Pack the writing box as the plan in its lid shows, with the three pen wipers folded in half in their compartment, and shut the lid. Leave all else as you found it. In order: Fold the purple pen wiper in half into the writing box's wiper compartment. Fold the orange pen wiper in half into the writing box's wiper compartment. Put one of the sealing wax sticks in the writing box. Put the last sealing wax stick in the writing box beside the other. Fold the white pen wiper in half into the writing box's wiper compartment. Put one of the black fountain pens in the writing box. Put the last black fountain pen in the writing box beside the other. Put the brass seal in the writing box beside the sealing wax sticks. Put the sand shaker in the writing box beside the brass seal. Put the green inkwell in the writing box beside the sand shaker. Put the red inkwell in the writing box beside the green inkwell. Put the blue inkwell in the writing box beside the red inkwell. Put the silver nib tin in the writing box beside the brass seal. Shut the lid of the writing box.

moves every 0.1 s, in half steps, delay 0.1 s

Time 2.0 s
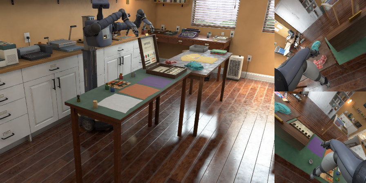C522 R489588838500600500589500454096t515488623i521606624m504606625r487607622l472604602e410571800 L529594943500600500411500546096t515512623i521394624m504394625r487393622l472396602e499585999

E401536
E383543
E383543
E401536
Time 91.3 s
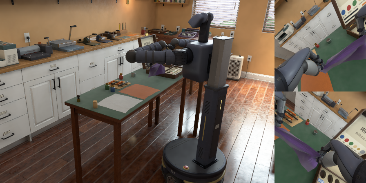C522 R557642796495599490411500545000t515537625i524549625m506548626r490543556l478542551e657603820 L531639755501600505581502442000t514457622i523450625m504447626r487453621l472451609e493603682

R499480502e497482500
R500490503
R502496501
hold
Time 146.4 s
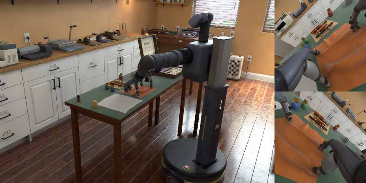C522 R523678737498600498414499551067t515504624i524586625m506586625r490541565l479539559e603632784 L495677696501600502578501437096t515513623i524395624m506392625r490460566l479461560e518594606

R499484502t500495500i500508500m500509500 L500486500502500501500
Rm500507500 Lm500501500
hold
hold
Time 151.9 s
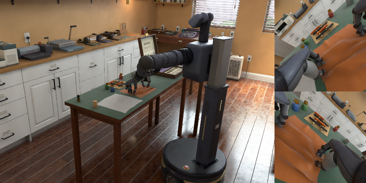C522 R521679738497600499413498550015t515526625i524553626m506558625r490540566l478539560e602633783 L494679698500600503578502438012t515473624i524448626m506446626r491460566l479461560e516596608

Rt500503500i500495499m500499500 Lt501493499i499504498m500504498
Rt501514497i498494497m500493497r500500498l501500498 L501504498498500499500t502482496i498507497m499510496r500500497l500500498
Rt502525492i497490495m499488495r500500497 Lt503473490i497509495m499515493
Rt504531488i496488494m499486493r500500497l501500497 Lt503473489i497509495m499513493r500500497l500500497
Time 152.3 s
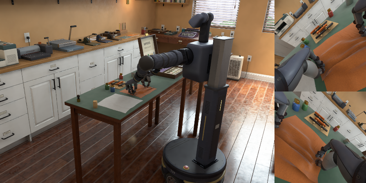C522 R522679737497600499413498550000t515534623i523547624m506552623r490540565l479539559e602633783 L494679698500600503578502438000t515463622i522456623m506454622r491460564l479461558e516596608

Rr500500497 Lt503476490m499509496r500500497
Ri495488495r500500497l500500497 L500500500m499508497l501500498
Rt503526489i495487494m499491496r500500497 Lt504476490i496509495m499508496r499500497l501499498
Rt503527489m499490496r500500497l500500498 Lt504475490m499509496r499500497l500499498
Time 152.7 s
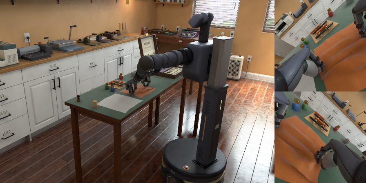C522 R522679737497600499413498550000t515535623i526546624m506550622r490540561l479539555e602633783 L494679698500600503578502438000t515462622i523457623m505457622r490460561l479460555e516596608

Ri493488494r500500497l500501498 Lt504475489l500500498
R500500500t504528488i494486493m498490495l501501498 Lm499509495r500499497l500500498
Rm497489495r500501498l500501498 Lm499509494l500499498
Rt504529488l500501498 Li496513494l500499498
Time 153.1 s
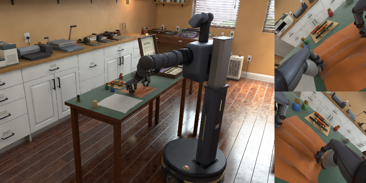C522 R522679737497600499413498550000t515536623i524547625m508549623r490540558l479540553e602633783 L494679698500600503578501438000t515461623i523454624m506457623r490459558l478460553e516596608

Rr499501498 Lr500499499
Rm497489494r499501499l500501499 Lr500499499l500499499
Rt504529487 Lt502481492i497511495m499507496r500499499l500499499
R500498500r500502499 L500496500t503478490i497512494m499508495r500499499
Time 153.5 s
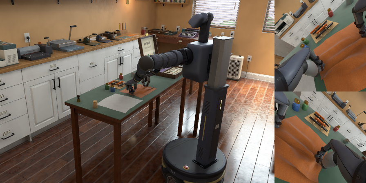C522 R522679737497600499413498550000t514536624i524547625m506549624r490542557l478542551e602633783 L494679698500600503578501438000t515461623i523455624m506458622r490458556l478458551e516596608

R500494503 L500492500t503479491
R500486500499500502500 L500486500t502485495i499502499m500501498r500501502l500501501
R500480500 L500480500t500497500i501494501m501491502r500502506l501503504
R500476500 L501474498503500500500t499505501i501488501m501484503l500501506
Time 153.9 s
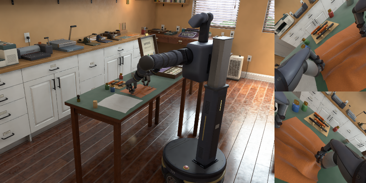C522 R521676737497600498414498550000t514537624i524547625m505549624r490543556l478542551e602632783 L494676698500600503578501438000t516460623i524451625m506454623r490459558l478460552e517595607

R500474500 L501472498t499505501m501489502l501501504
R500474497499500502500 L500474497501500498500t499509501i500489500m500489501r500500502
R500476497 L498474496503500497500i500494500r500500502l500500502
R498476499 L497474495t500507500i500493500m499492500r500500502l500500502
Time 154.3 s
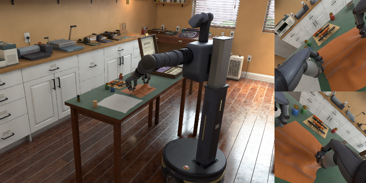C522 R521671737496600498414498550000t514537624i524547625m505549624r490543556l478542551e601630784 L494671697502600505579502438014t515468624i524439625m507439625r490460563l479461557e520593605

R497476497498500499500e492482501 L495472493503500497500t500505500r500500502
R497476497e492476504 L495474491504500495500t500507500i500493500m500493500r500500502l500500501
R497478497e492476504 L495474491504500495500r500500502l500500501
R498478496498500499500e493482502 L494474488504500495500t500508500i500492500m500493500
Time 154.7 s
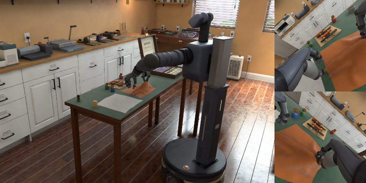C522 R521666736497600497414499550000t514537624i524547625m505549624r490543556l478542551e600626784 L493665695504600507579501438028t515475624i524431625m506431625r490460565l478460559e524590602

R500480497e494486501 L494476488504500495500t500505500i500495500
R498482499e496484502 L494478488504500495500t500508500i500493500m500493500
R497484497497500500500e495480503 L495482491504500495500t500505500
R498490499 L495486493t501505500i500495500m500495500
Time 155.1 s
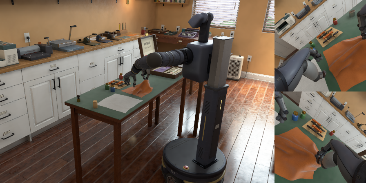C522 R520662736497600496414500550000t514537624i524547625m505549624r490543556l478542551e598623785 L492660693508599510579500438044t514483624i524423625m506423625r490460566l478461559e528588599

R500494500 L498492496503500497500
R500496500 L500496497
hold
hold
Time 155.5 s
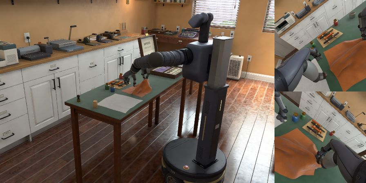C522 R520661736497600495414500550000t514537624i524547625m505549624r490543556l478542551e598622785 L491659692509599511579500438049t515485624i524421625m506420625r490460566l478461559e529587598

hold
R500496500 L502500501503500500500
R500492500 L502502501504500498500t500501500
R500484500e496482502 L502502501508500493500
R498476499e493472502 L502502504510500490500t500501500i500499500m500499500
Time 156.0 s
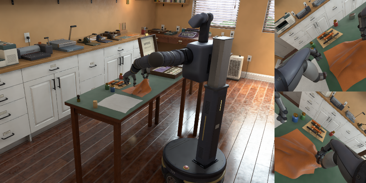C522 R520660736497600495414500550000t514537624i524547625m505549624r490543556l478542551e598620785 L492660693511598514579500438050t515486624i524421625m506420625r490460566l478461559e530587598

R498470499e490460502 L502502504514498488500
R498466499e494452508 L502504504518498487500t500501500i500498500m500499500
R498464499e495456506 L505504504518498487500i500499500m500499500
R498464499e496458505 L503502505518498487500t500502500i500499500m500499500
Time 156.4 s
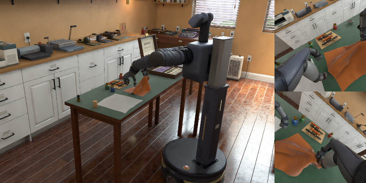C522 R519653735497600495414500550000t514537624i524547625m505549624r490543556l478542551e596611786 L493660694520595526579500439052t515487624i524419625m506419625r490460566l478461559e531586597

R497464500e496450505 L503502505518498487500m500499500
R497464500e496448502 L502504504518498487500i500499500m500499500
R498468499499502502500e499464502 L503504505516498487500
R498472499e500476503 L502502504513500490500
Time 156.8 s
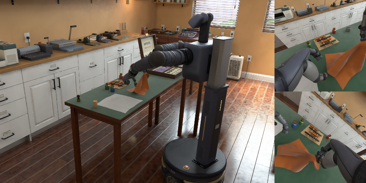C522 R519645735497600495414500551000t514537624i524547625m505549624r490543556l478542551e596602786 L493661696528588538580500440054t515488624i524418625m506418625r490460566l478461559e531586597

R499480502e499478502 L502502504511500493500
R499486502e500482500
Re500490500
L501502498501500498500
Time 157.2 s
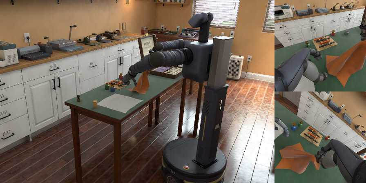C522 R519642735496600495414500551000t514537624i524547625m505549624r490543556l478542551e596598786 L494661696531585542580500440055t515488624i524418625m506418625r490460566l478461559e531587597

hold
L500500500
hold
hold
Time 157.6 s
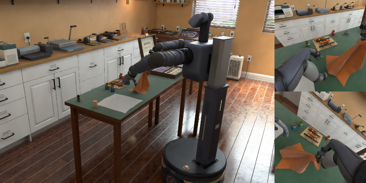C522 R519642735496600495414500551000t514537624i524547625m505549624r490543556l478542551e596599786 L494661696532585543580500440055t515488624i524418625m506418625r490460566l478461559e532587597

hold
hold
hold
hold
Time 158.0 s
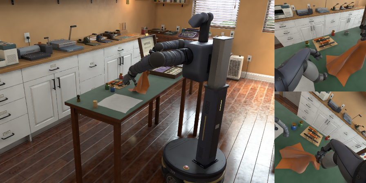C522 R519643735496600495414500551000t514537624i524547625m505549624r490543556l478542551e596599786 L494661696532585543580500440055t515488624i524418625m506418625r490460566l478461559e532587597

L503502500503496500500
L506504499506490499500
L511508499508484499500
L516510500513482497500
L518510499515482497500
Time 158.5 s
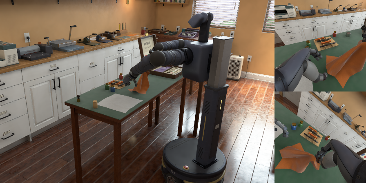C522 R519643735496600494414500551000t514537624i524547625m505549624r490543556l478542551e596599786 L495662696528582549585502447055t515488624i524418625m506418625r490460566l478461559e533585597

L517510501514480498500
Re499500502 L517514501514478498500e558596467
L517516504513480500500e553590479
L517520508512484502500e546582488
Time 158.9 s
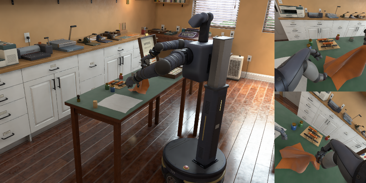C522 R519642735496600495414500551000t514537624i524547625m505549624r490543556l478542551e596599786 L499665697521576561592506461055t515488624i524418625m506418625r490460566l478461559e544603590

L516520515508490499500
L513522516
L509520518502498501500
L508522519
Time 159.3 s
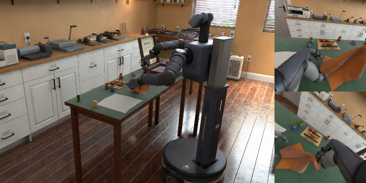C522 R519642735496600494414500551000t514537624i524547625m505549624r490543556l478542551e596599786 L501669700517573566594508467055t515488624i524418625m506418625r490460566l478461559e548616590

L508520519500500500500
L506520515
L503516513
L501510508
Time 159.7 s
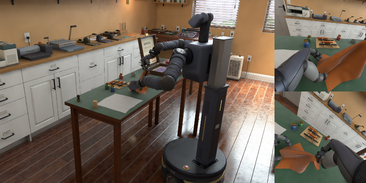C522 R519642735496600495414500551000t514537624i524547625m505549624r490543556l478542551e596599786 L503673704517573567594508467055t515488624i524418625m506418625r490460566l478461559e547622592

L501506506
hold
hold
hold
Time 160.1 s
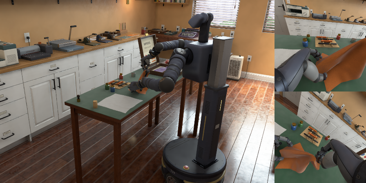C522 R519643735496600495414500551000t514537624i524547625m505549624r490543556l478542551e596599786 L503675705517573567594508467055t515488624i524418625m506418625r490460566l478461559e547624592

Lt500494500i500505500m500505500
hold
Li500505500m500505500
Lt500496500i500505500m500505500
Li500505500m500505500
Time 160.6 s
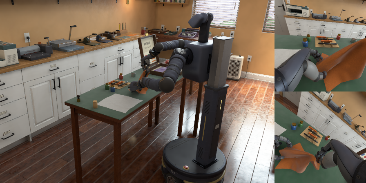C522 R519643735496600494414500551000t514537624i524547625m505549624r490543556l478542551e596599786 L503675705517573567594508467042t515482624i524425625m506425625r490460566l478461559e547624592

Lt500497500i500505500m500505500
Lt500497500i500505500m500505500
Lt500497500i500505500m500505500
Lt500497500i500505500m500505500
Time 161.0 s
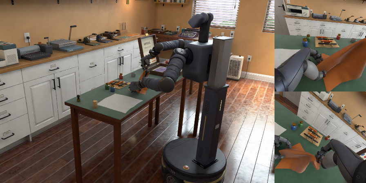C522 R519643735496600495414500551000t514537624i524547625m505549624r490543556l478542551e596599786 L503675705517573567594508467032t515478624i524431625m506431625r490460566l478461559e547624592

Lt500497500i500505500m500505500
Lt500496500i500505500m500505500
Li500505500m500505500
Lt499496500i500505500m500505500
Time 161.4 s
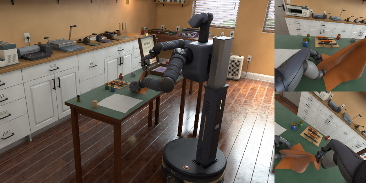C522 R519643735496600495414500551000t514537624i524547625m505549624r490543556l478542551e596599786 L503675705517573567594508467022t516474624i524438625m506438625r490460566l478461559e547624592

Lt499496500i500505500m500505500
Lt500496500i500505500m500505500
Lt500496500i500505500m500505500
Lt500496500i500505500m500505500
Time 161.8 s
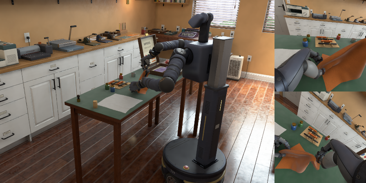C522 R519643735496600495414500551000t514537624i524547625m505549624r490543556l478542551e596599786 L503675705517573567594508467011t515470624i524444626m506444625r490460566l478461559e547624592

Lt500496500i500505500m500505500
Lt500496500i500506500m500505500
Lt500496500i500506499m500505500
Lt500495500i499505499m500505500
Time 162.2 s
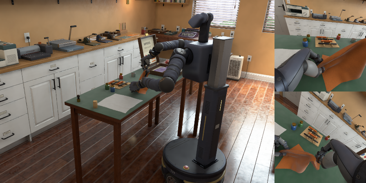C522 R519643735496600495414500551000t514537624i524547625m505549624r490543556l478542551e596599786 L503675705517573567594508467000t515465624i524450626m506450626r490460566l478461559e547624592

Lt500495500
Lt500493500
Lt500491498i499504499m499506497
Lt502479492i497510496m498512493r500500498l501500498
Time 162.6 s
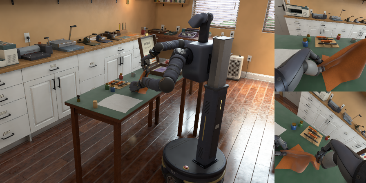C522 R519643735496600495414500551000t514537624i524547625m505549624r490543556l478542551e596599786 L503675705517573567594508467000t515465626i524451625m507450627r490460566l478461559e547624592

Lt503469486i495515493m497516490r500500497
Lt504467485i494515493m498517490l501500497
Lm498516490r500500497
Lr500500497l500500498
Lr500500497l500500498
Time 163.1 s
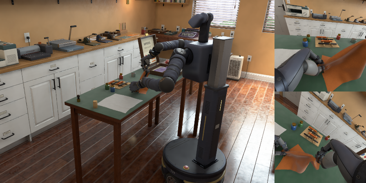C522 R519643735496600495414500551000t514537624i524547625m505549624r490543556l478542551e596599786 L503675705517573567594508467000t516463625i524453625m506452626r490460562l479460556e547624592

Lr500500497l500499498
Ll500499498
Lr500499497l500499498
R502498504 L500496503497500500500l500499498
R502498510 L499490504496502502500
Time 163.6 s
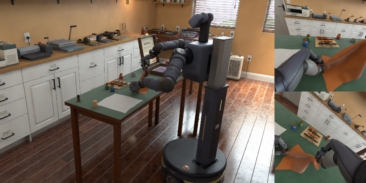C522 R519642735496600495414500551000t514537624i524547625m505549624r490543556l478542551e596599787 L503674705517573566594508467000t516463625i524453625m506453626r491459557l479459552e547623593

R504496521500498500500 L497480510490504502500r499499499l500499499
R506494533 L493468518483506505500
R509494546499498502500 L494456526479508507500r499499499
R513494554 L495450532477508510500r500498499e421444531
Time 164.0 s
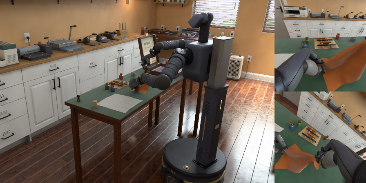C522 R520641742496600494413499550000t514537624i524547625m505549624r490543556l478542551e599599791 L501668708517580557593507463000t516463625i524453625m506453626r490458556l478458551e538618595

R515492558502498501500 L497448539477508510500e412434539
R515492558502496501500 L499452543477508510500
R514494560 L502454545480508509500
R514494560500500503500 L504454549480508509500
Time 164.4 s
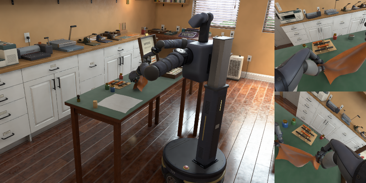C522 R523640754495600495412498548000t514537624i524547625m505549624r490543556l478542551e607599799 L501658716514589542590507456000t516463625i524452625m506453626r490457556l478458551e521607604

R516494559 L505456551481508511500
R516496559502498501500e542492531 L509460553481506511500e460478540
R519496559502498501500 L512464556484506510500
R520496558 L514460563481506511500
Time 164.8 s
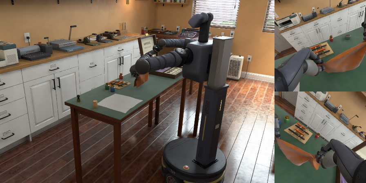C522 R526639767494600496412496548000t514537624i524547625m505549624r490543556l478542551e616598806 L503651726510595531587507451000t516463625i524452625m506453626r490457556l478458551e506600619

R522498559500500503500 L516466559484504510500e445450597
R525500558 L523476554488504506500
R527498553502498501500 L525478551491504505500
R527498553502498501500 L524478553493506505500
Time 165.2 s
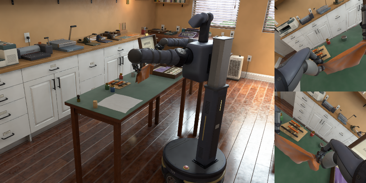C522 R531639779492600496412495547000t514537624i524547625m505549624r490543556l478542551e626599812 L507645738505598521585507447000t516463625i524452625m506453626r490457556l478458551e497590639

R529500554 L524482553493504505500
R530500555500500503500e551498520 L527484553492504507500
R530500555 L528486551492504507500
R531498553 L530486552493504505500
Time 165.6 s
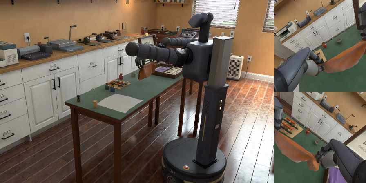C522 R537639790491599496412493547000t514537624i524547625m505549624r490543556l478542551e636600816 L512641749501599515583507444000t516463625i524452625m506453626r490457556l478458551e494582657

R531500553500498503500 L529488554496502505500
R532500556 L530490555497502503500e507472577
R530500552 L530492552497502503500
R528500545 L528494545
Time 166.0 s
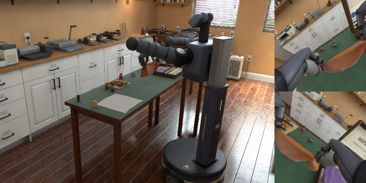C522 R544639801489599496412492546000t514537624i524547625m505549624r490543556l478542551e647601818 L519639760499599512582508443000t516463625i524452625m506453626r490457556l478458551e495577674

R522500536 L521496535499502502500
R514500524499500502500 L512498523
R507500513 L506500512
L502500504
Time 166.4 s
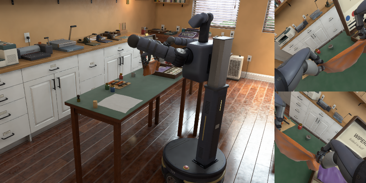C522 R547639807488599496412492546000t514537624i524547625m505549624r490543556l478542551e652602819 L522639766498599511581508442000t516463625i524452625m506453626r490457556l478458551e496576682

hold
hold
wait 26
R500502497499500502500 L498494496503500500500
R498506493495500503500 L495488493504500498500
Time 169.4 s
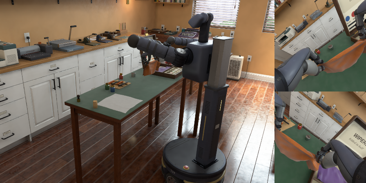C522 R547639807488599496412492546000t514537624i524547625m505549624r490543556l478542551e652602819 L522639766498599512581508442000t516463625i524452625m506453626r490457556l478458551e496576681

R493512487489500504500 L492478488507498495500
R488520480482500506500e498516499 L490472484508498491500
R484524475477500510500e501520498 L488464480512498489500
R481524472473500511500 L486460479513498487500
